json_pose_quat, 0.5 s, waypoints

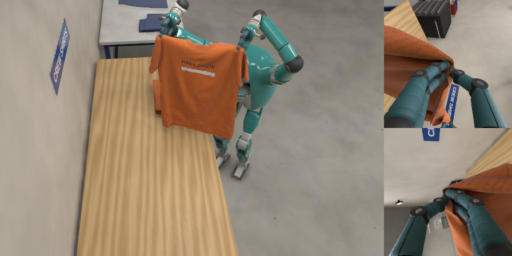R 552 -295 1459, 95 8 -29, -29 -3 -96, 0, tips 0 -4 145, 12 3 147, -12 4 147. L 439 87 1463, 96 1 -28, 28 1 96, 0, tips 0 7 145, 12 -4 147, -12 -3 147. Base. Camera 1790 620 2375, -60 -35 -72, -53 85 3
{"right": {"position": [0.552, -0.295, 1.459], "rotation": [0.438, -0.594, 0.542, -0.402], "gripper": 0.000, "thumb": [0.000, -0.004, 0.145], "index": [0.012, 0.003, 0.147], "middle": [-0.012, 0.004, 0.147]}, "left": {"position": [0.439, 0.087, 1.463], "rotation": [0.422, 0.559, 0.573, 0.425], "gripper": 0.000, "thumb": [0.000, 0.007, 0.145], "index": [0.012, -0.004, 0.147], "middle": [-0.012, -0.003, 0.147]}, "base": [0.000, 0.000, 0.000]}

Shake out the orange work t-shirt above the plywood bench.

{"right": {"position": [0.595, -0.345, 1.452], "rotation": [0.463, -0.603, 0.515, -0.396], "thumb": [0.000, 0.025, 0.126], "index": [0.012, -0.020, 0.133], "middle": [-0.012, -0.020, 0.133]}, "left": {"position": [0.416, 0.011, 1.458], "rotation": [0.431, 0.550, 0.565, 0.439], "thumb": [0.000, -0.022, 0.127], "index": [0.012, 0.020, 0.133], "middle": [-0.012, 0.021, 0.133]}}
